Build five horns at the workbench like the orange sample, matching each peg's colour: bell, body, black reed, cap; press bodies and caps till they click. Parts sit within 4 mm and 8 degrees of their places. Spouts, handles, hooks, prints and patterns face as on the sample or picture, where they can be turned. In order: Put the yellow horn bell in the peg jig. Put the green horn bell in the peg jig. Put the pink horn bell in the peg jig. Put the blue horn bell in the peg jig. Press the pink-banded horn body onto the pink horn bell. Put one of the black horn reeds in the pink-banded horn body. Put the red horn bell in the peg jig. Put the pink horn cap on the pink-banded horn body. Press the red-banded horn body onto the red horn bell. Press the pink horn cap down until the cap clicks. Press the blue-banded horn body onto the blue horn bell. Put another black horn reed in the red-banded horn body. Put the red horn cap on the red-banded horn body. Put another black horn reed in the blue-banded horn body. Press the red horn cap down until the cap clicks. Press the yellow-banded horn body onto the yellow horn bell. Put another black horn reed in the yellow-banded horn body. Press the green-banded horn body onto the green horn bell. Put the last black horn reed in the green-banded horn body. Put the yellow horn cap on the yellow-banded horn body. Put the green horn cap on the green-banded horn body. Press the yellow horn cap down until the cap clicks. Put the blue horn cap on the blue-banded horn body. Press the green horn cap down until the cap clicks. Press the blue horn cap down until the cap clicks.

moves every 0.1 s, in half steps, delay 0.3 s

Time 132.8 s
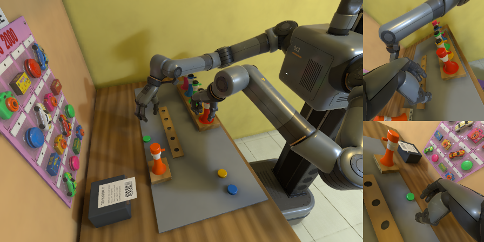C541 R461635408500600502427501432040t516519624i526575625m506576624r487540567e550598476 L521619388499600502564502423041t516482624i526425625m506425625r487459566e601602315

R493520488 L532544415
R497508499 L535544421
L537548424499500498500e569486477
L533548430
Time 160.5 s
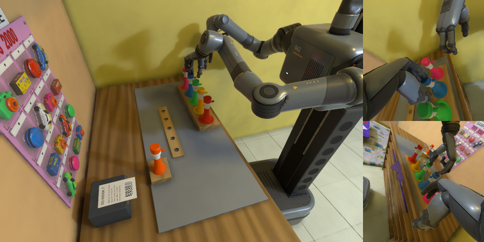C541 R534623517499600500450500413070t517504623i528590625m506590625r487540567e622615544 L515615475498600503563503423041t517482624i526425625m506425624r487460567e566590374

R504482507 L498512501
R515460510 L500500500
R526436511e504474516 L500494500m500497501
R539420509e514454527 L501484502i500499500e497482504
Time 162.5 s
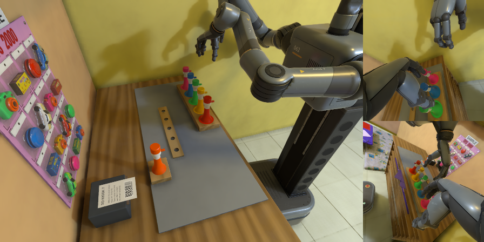C541 R549594520500600500450500414070t517504623i528590625m506590625r487540567e628600551 L530594477500600500563500423070t517496624i528410625m506410625r487460567e564574373

hold
hold
hold
hold
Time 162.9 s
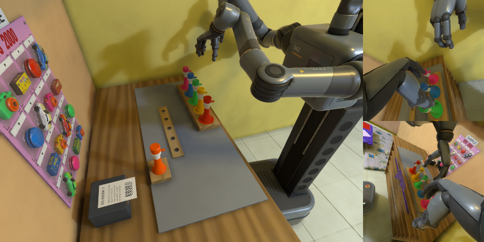C541 R549594520500600500450500414070t517504623i528590625m506590625r487540567e628600551 L530594477500600500563500423070t517496624i528410625m506410625r487460567e564574373

hold
hold
hold
hold
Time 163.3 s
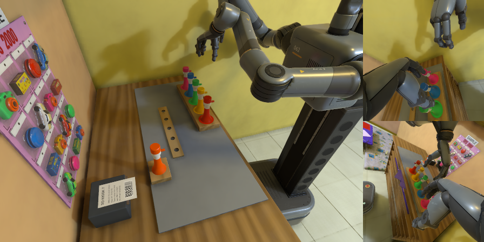C541 R549594520500600500450500414070t517504623i528590625m506590625r487540567e628600551 L530594477500600500563500423070t517496624i528410625m506410625r487460567e564574373

done
